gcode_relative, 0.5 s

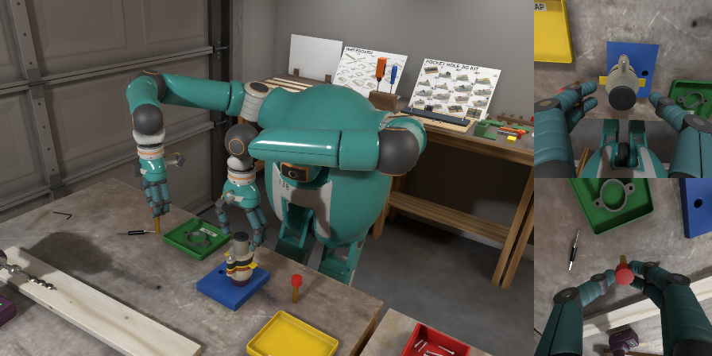R 489 -215 158, 0 0 -100, 32 95 0, 15, tips 0 -16 144, 12 15 146, -12 15 146. L 455 27 158, 0 0 -100, -1 -100 0, 69, tips 0 44 145, 12 -42 146, -12 -42 146. Base. Camera 1101 511 721, -75 -48 -45, -56 83 4

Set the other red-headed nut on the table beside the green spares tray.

T1 G91 G1 X-0.7 Y-0.1 Z-70.5 A0.5 B0.2 C-26.3 S0.0
T1 M100 (thumb) 0.0 -5.6 3.7
T1 M100 (index) 0.0 3.9 2.9
T1 M100 (middle) 0.0 4.9 2.0
T2 G91 G1 X0.0 Y0.0 Z0.0 A0.0 B0.0 C0.0 S68.8
